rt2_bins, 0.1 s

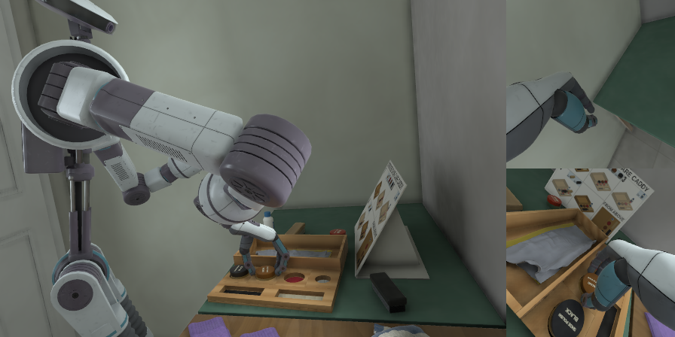R 406 -182 41, 0 -1 -100, 90 -43 0, 53, tips 21 22 153, 30 94 154, 5 96 154. L 610 392 181, 0 0 -100, -95 -31 0, 0, tips 22 -44 153, 25 -72 155, 8 -54 93. Base. Camera 72 -1059 475, 36 92 -15, 92 -38 -13

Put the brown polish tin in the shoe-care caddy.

0 128 128 128 128 128 128 134 128 128 128 128 129 128 128 127 128 128 128 128 128 128 128 255 128 128 128 128 128 128 128 128 128 128 128 128
